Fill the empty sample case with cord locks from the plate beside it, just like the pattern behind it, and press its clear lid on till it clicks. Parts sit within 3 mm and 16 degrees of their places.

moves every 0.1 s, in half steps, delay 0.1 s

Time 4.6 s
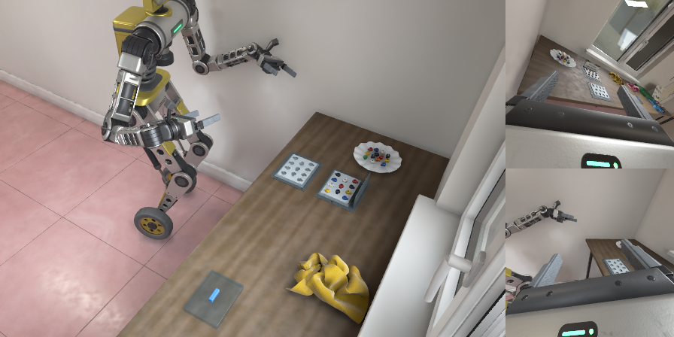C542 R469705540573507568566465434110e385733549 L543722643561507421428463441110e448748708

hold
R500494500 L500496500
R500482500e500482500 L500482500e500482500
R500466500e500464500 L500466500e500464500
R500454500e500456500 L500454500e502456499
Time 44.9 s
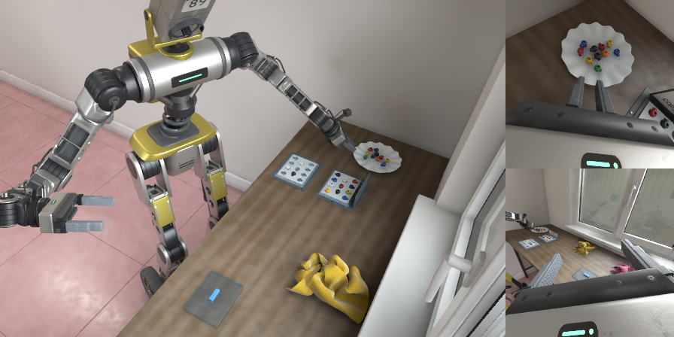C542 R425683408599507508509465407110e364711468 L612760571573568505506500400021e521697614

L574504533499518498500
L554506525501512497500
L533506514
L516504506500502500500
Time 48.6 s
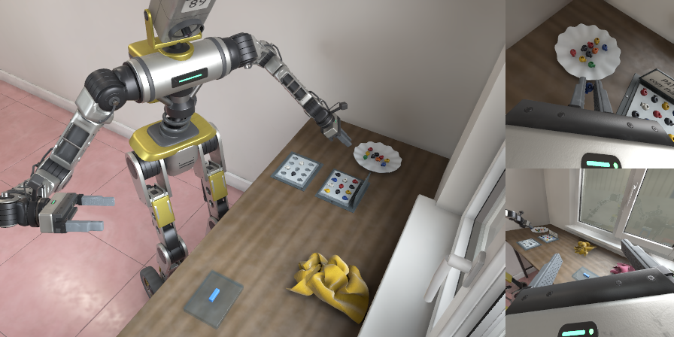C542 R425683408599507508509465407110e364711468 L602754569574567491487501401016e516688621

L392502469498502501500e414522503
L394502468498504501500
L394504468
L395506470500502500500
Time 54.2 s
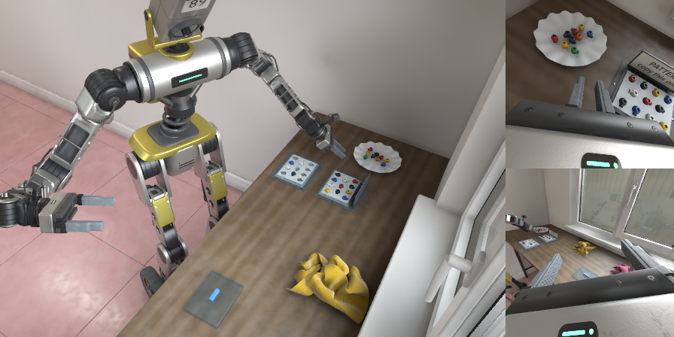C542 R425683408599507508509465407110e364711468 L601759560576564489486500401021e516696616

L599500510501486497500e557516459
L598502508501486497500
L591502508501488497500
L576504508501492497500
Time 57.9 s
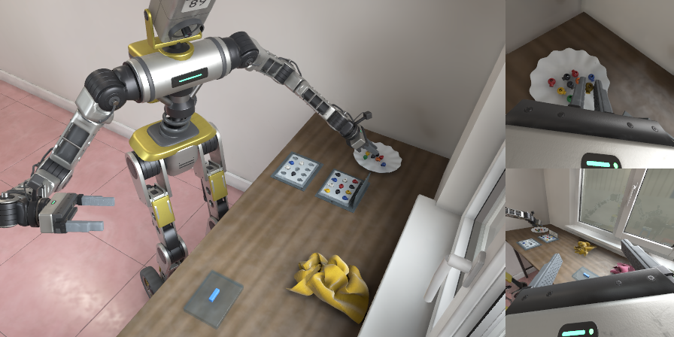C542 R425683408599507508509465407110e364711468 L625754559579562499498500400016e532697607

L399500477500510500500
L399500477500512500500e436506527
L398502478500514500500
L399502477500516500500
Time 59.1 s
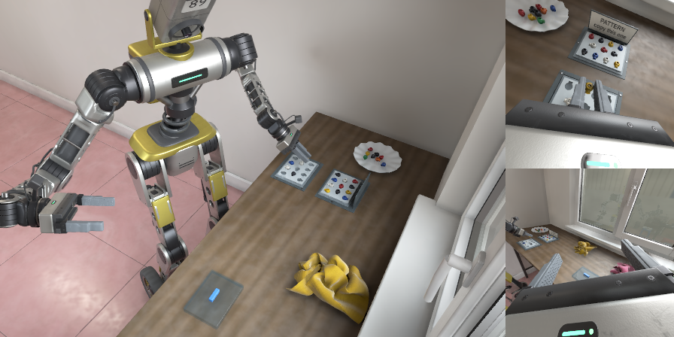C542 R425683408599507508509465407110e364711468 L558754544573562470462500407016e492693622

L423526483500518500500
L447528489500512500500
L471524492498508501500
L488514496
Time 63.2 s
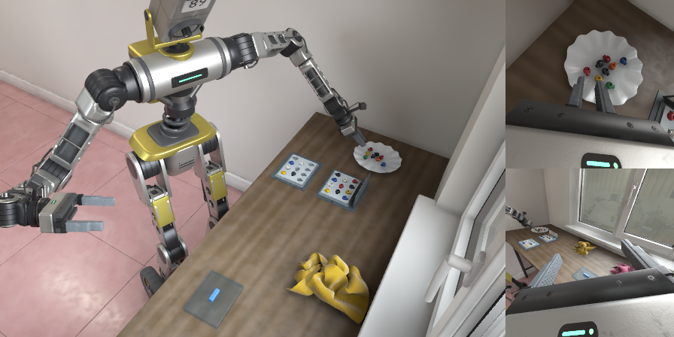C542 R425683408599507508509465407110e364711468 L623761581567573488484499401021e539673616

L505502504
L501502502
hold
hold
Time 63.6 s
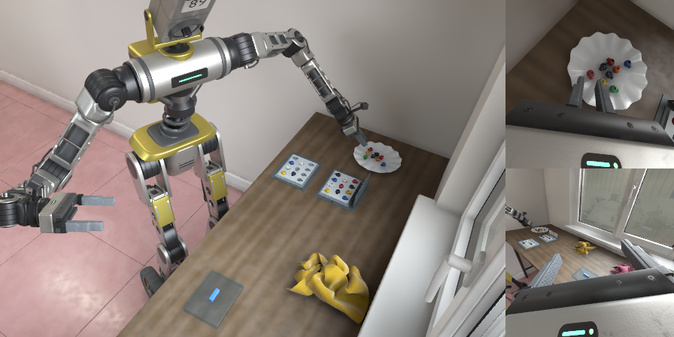C542 R425683408599507508509465407110e364711468 L624762582567573489484499401021e541673614

hold
hold
hold
L499500498
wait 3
L515502497
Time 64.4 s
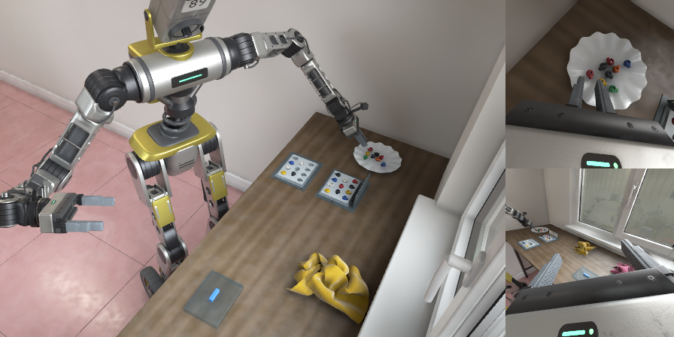C542 R425683408599507508509465407110e364711468 L624762581567573489484500401021e541673614

L527506494
L538514492
L539522494
L527522497
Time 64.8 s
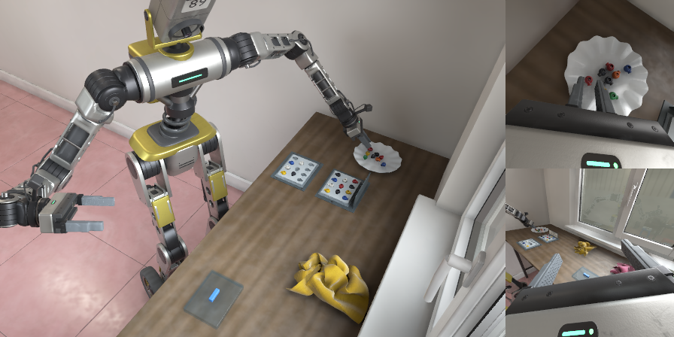C542 R425683408599507508509465407110e364711468 L629763580567573489484499401021e545674610

L509520499
L499514498
L499506498
hold
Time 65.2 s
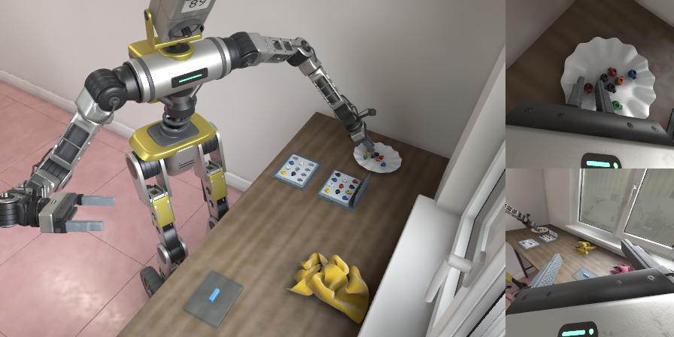C542 R425683408599507508509465407110e364711468 L632767580567573489484499401021e547678607

hold
L500500500500500500491
hold
hold
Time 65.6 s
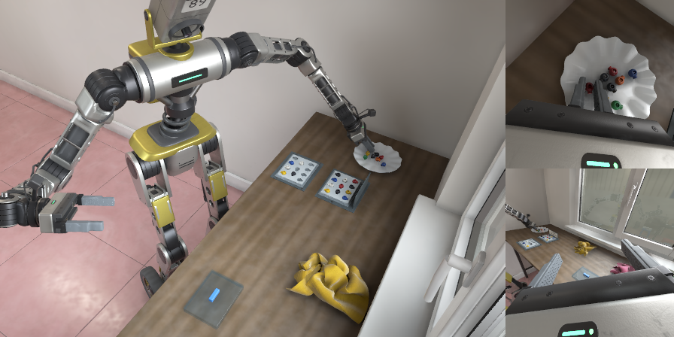C542 R425683408599507508509465407110e364711468 L632768580567573489484500401016e547678607

hold
L500500500500500500495
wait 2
L500484500
L497468499
L484456494500494500500e494464520
L470450486500486500500e482470528
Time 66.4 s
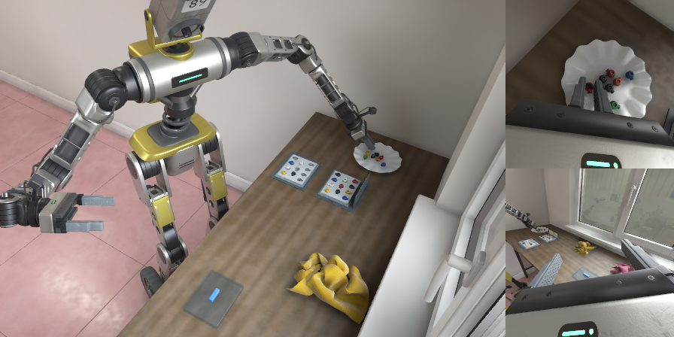C542 R425683408599507508509465407110e364711468 L632764580567573489484500401016e547675608

L452456481500482500500e466490536
L429470472500478500500e439538539
L413482465500474500500e426566533
L407492462500472500500e440564515
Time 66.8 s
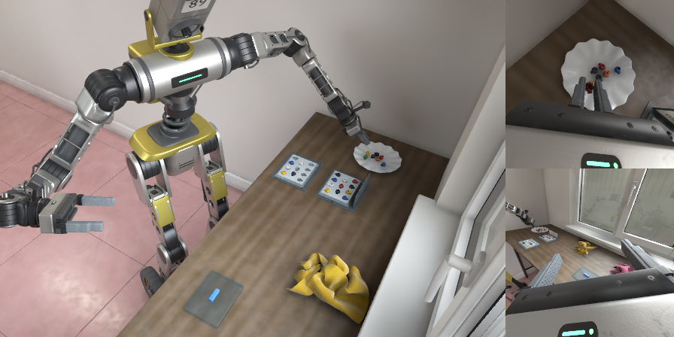C542 R425683407599507508509465407110e364711468 L621755575568574498497500400016e539674615

L406498461500470500500
L406500461500470500500
L404500462500470500500
L404502462500470500500
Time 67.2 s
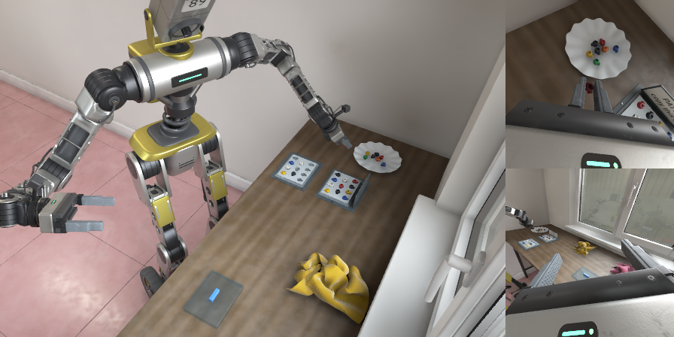C542 R425683408599507508509465407110e364711468 L601754567567573513519500402016e529686617

L404502462500468500500
L405502464501468502500
L405504464501470502500e469570456
L402508463501472502500e463572450
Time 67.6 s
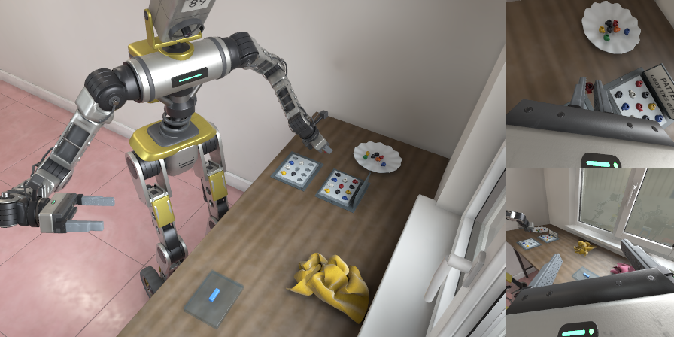C542 R425683408599507508509465407110e364711468 L580754558562573528542499409016e524699610

L408514464500474500500e462564448
L418522469500478500500e461554451
L436528475501482502500e466540458
L461528484501488502500e477526472
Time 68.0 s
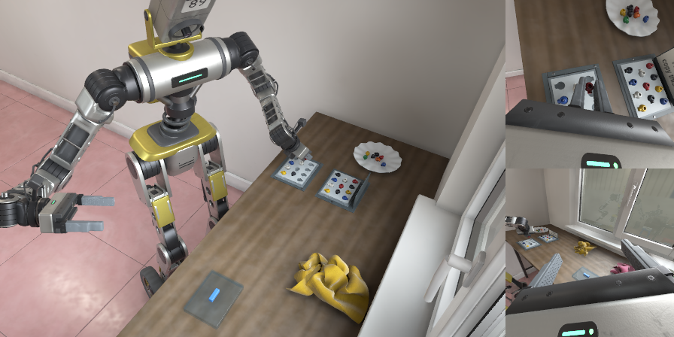C542 R425683408599507508509465407110e364711468 L560757550555573539558499419016e516713599

L481522493
L492512498
L497506499500500500500
hold
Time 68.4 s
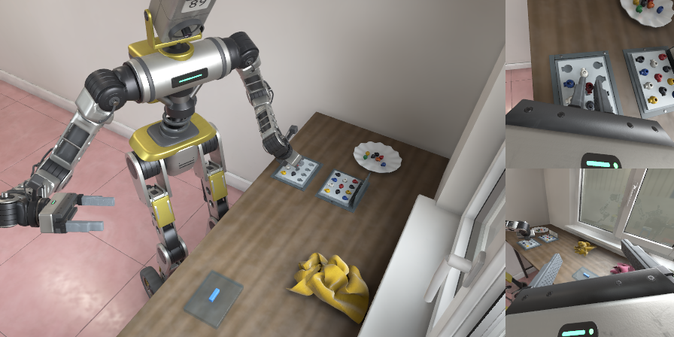C542 R425683408599507508509465407110e364711468 L554761548553574543563500422016e513717595

hold
hold
L501510502
L501520502500498500500
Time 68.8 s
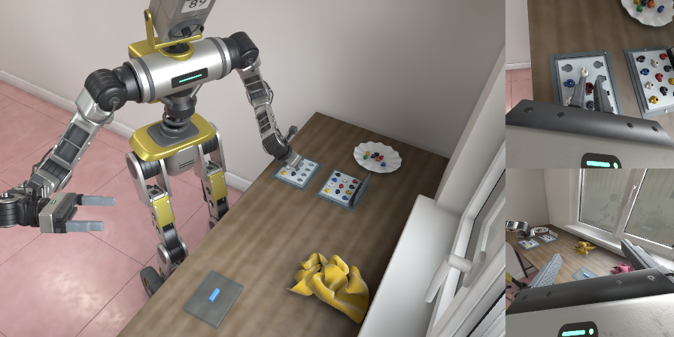C542 R425683408599507508509465407110e364711468 L554762548553573543563500422016e512717595

L500524500
L500520500
L500512500
L500506500500500500510
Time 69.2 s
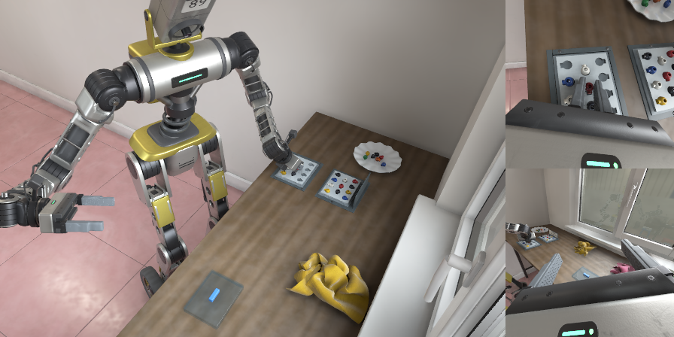C542 R425683408599507508509465407110e364711468 L554767548552573543563500423016e512717595

L499502498500500500505
hold
hold
hold
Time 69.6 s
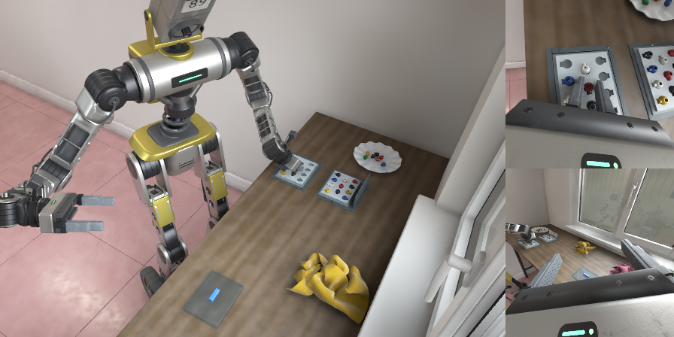C542 R425683408599507508509465407110e364711468 L554767548553573543563500423021e512718594

hold
L501484502
L507468503500502500500
L535466513500514500500
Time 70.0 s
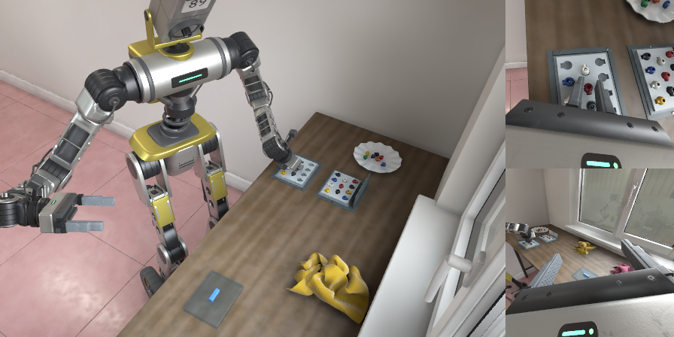C542 R425683408599507508509465407110e364711468 L554765548553573543563500423021e512717595

L568472525500524500500
L589484531500532500500
L598492534500534500500
L598498534500536500500
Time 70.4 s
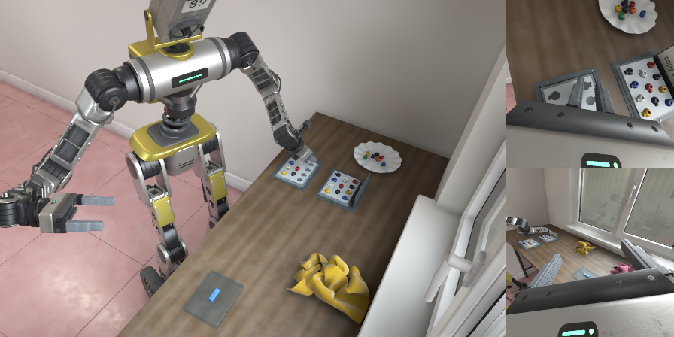C542 R425683408599507508509465407110e364711468 L570760554560573532547500412021e520708604

L597500533500538500500e536424546
L595500534499538498500
L593498533499536498500
L592498531500536500500
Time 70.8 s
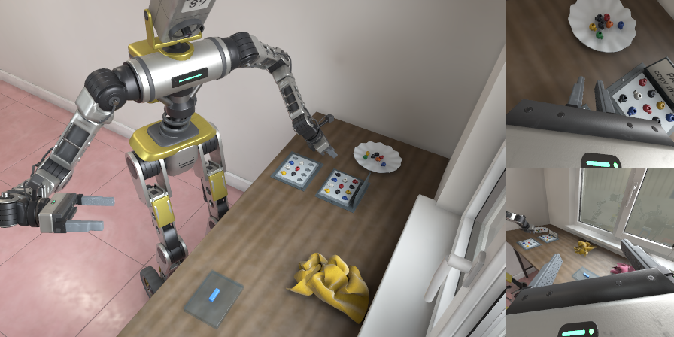C542 R425683408599507508509465407110e364711468 L591760561567573514521500402021e528692614

L594500532500538500500
L595502534500538500500
L594502532500536500500
L589502528498530501500
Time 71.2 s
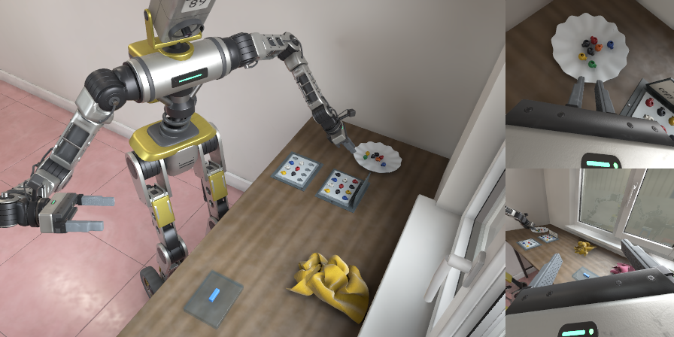C542 R425683408599507508509465407110e364711468 L612760569568573496493501400021e537677616

L580504525497526499500
L559506517499518498500
L537508509500510500500
L518506505
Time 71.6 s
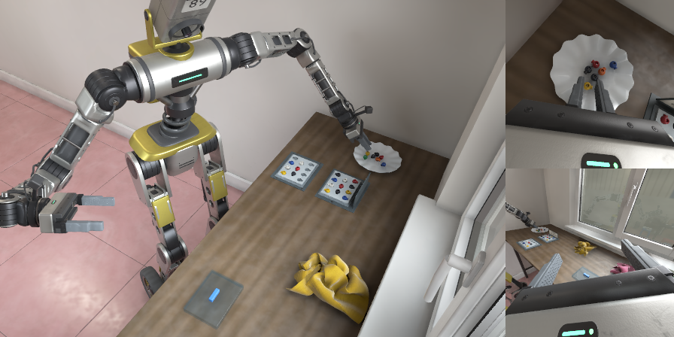C542 R425683408599507508509465407110e364711468 L627761574566573484477500403021e546671611

L507502503
hold
hold
L514502496
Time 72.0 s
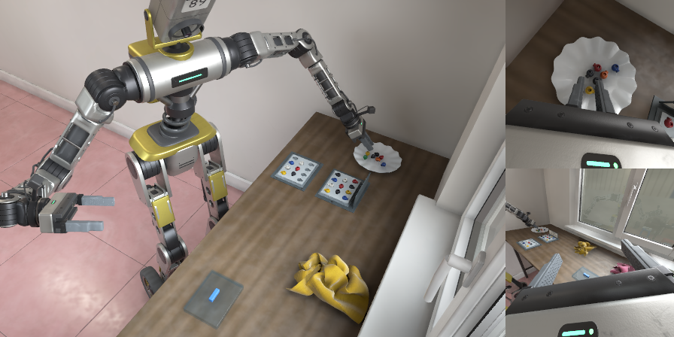C542 R425683408599507508509465407110e364711468 L629761574566573483476500403021e548671609

L529506493
L538512492
L538518492e515532471
L529520493
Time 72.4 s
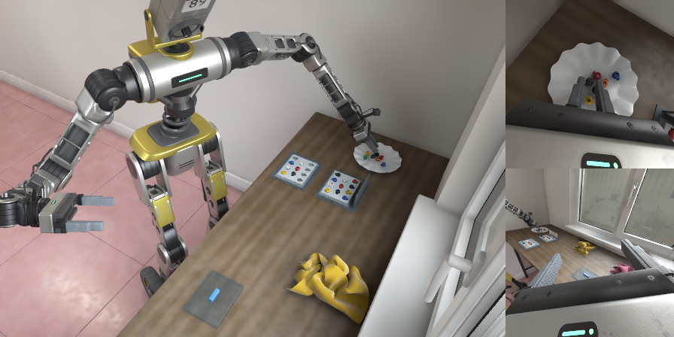C542 R425683408599507508509465407110e364711468 L635763573566573483476500403021e551672605

L513522494
L503516498
L500508500
L500502500
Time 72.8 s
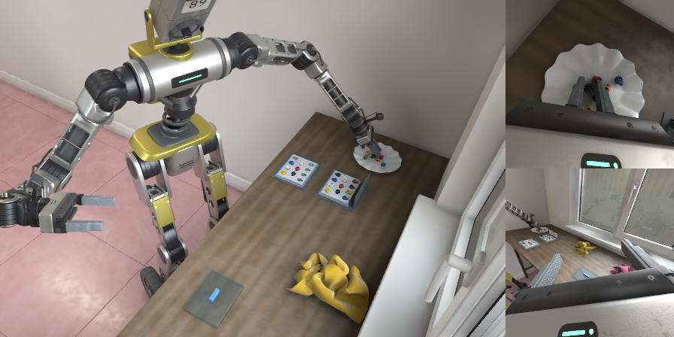C542 R425683408599507508509465407110e364711468 L638767572566573483476500403021e552678601

hold
L500500500500500500492
hold
L500500500500500500494
hold
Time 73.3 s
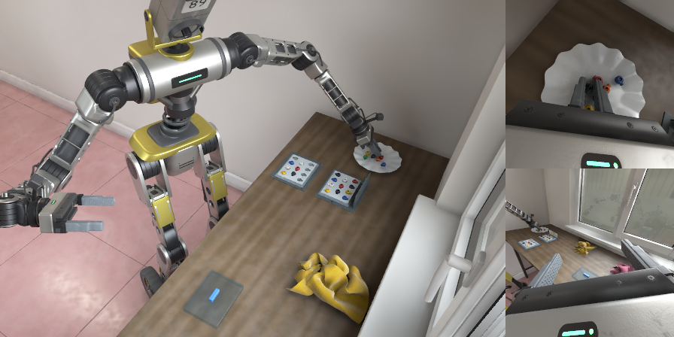C542 R425683408599507508509465407110e364711468 L638767572566573483476500403016e552678601

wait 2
L500486500
L500470500500504500500
L498466497500518500500
L494470494500530500500
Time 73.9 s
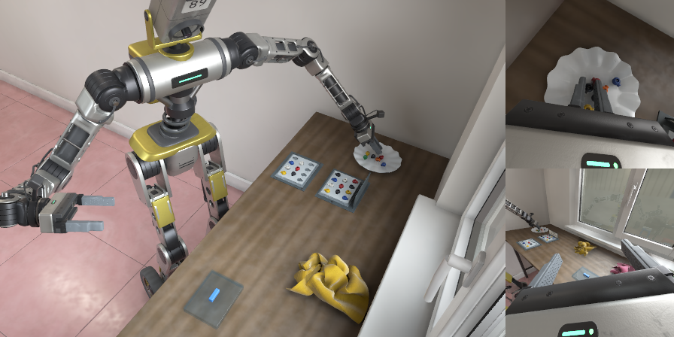C542 R425683408599507508509465407110e364711468 L638763572565573482473500404016e552675602

L491470494500536500500
L488472493500536500500
L485474495500536500500
L483476496500538500500
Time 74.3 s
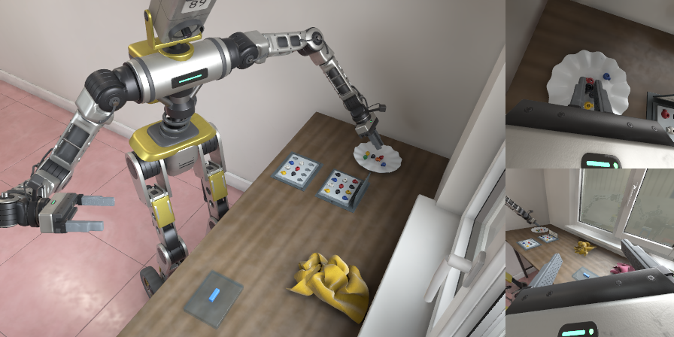C542 R425683408599507508509465407110e364711468 L636757571559573465449500414016e556665601

L485476495500538500500
L486476493500538500500
L486476493498536501500
L484478494500536500500
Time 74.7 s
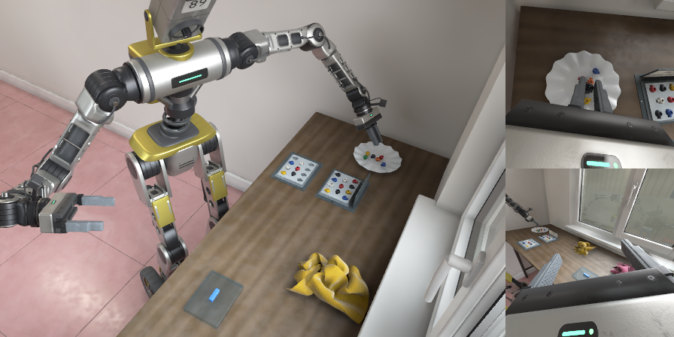C542 R425683408599507508509465407110e364711468 L632752569546573450426500432016e556660601

L481480493500538500500
L478480492500538500500
L477482491500536500500
L477484491500536500500
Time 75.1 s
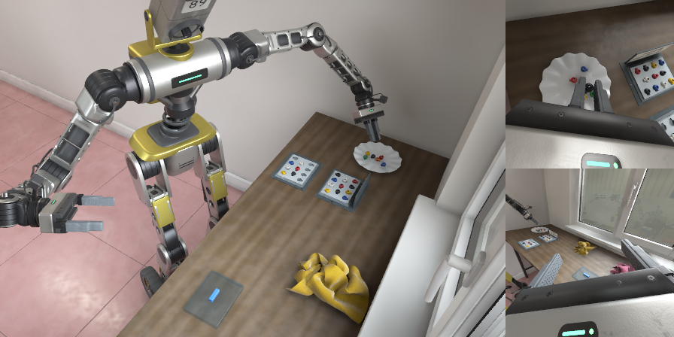C542 R425683408599507508509465407110e364711468 L628747568530573439410500456016e556660601

L475488490500538500500
L473490491500538500500
L473490491500536500500
L472492490498536501500
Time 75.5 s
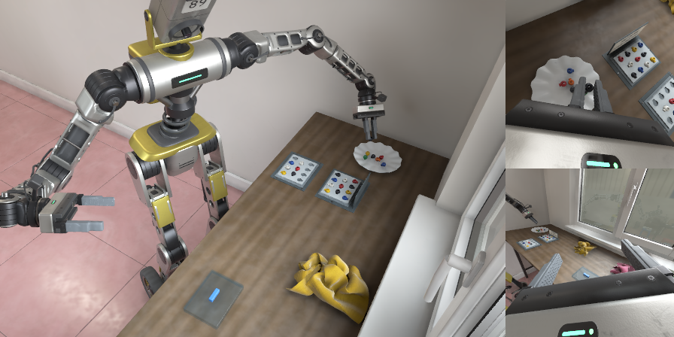C542 R425683408599507508509465407110e364711468 L622745566512573433402500483016e556663600

L472492490498538501500
L470494491500538500500
L470494491500536500500
L469496489500536500500
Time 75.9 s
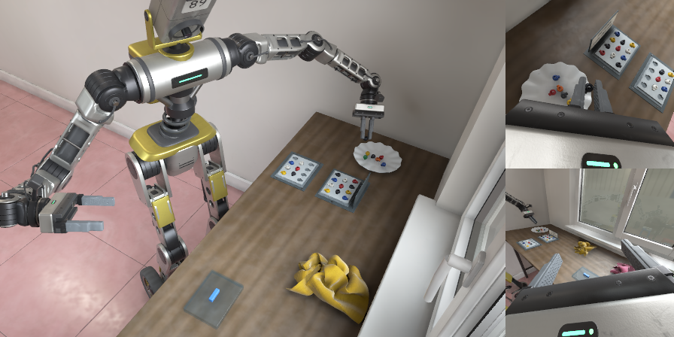C542 R425683408599507508509465407110e364711468 L616743564493573432401500511016e557668599

L469496489500538500500
L467496490500538500500
L467498490501538502500
L467498490501538502500
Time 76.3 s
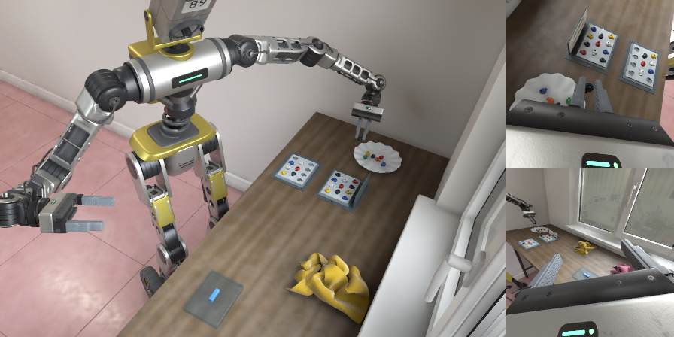C542 R425683408599507508509465407110e364711468 L609742562474573437408500538016e558671596

L465500489500536500500
L465500489500536500500
L463498491500538500500
L464500488500538500500
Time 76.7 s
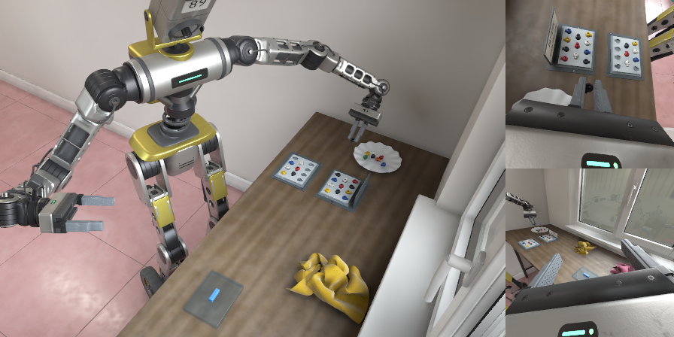C542 R425683408599507508509465407110e364711468 L602742559457573447422500563016e559673593

L462500489500536500500
L459500488500536500500
L456500488500538500500e503486501
L454500487500538500500
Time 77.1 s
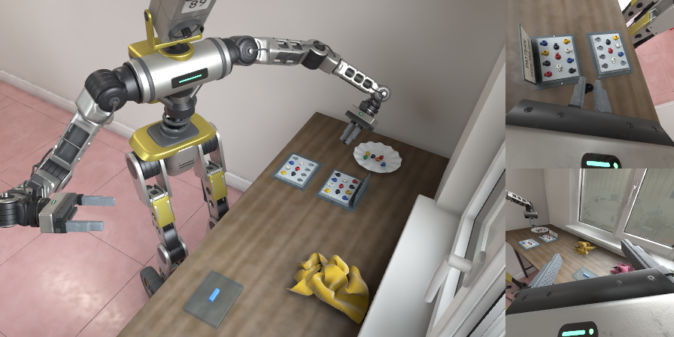C542 R425683408599507508509465407110e364711468 L593742557444573461443500582016e559672592

L453500485498536501500
L447502484498536501500
L441506483500536500500
L435514480500536500500
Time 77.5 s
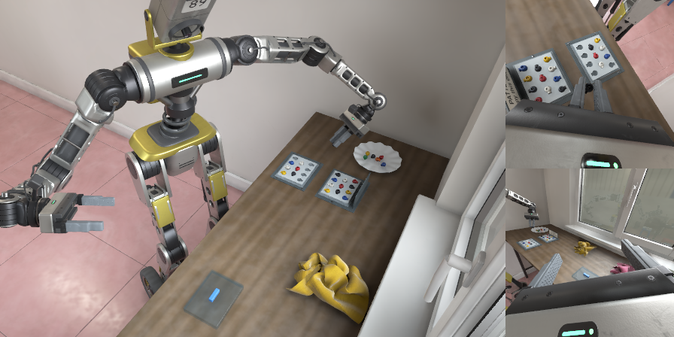C542 R425683408599507508509465407110e364711468 L582742553436573478468500595016e559670593

L427530476500536500500
L424546475500534500500
L435560477500526500500
L451566484500516500500
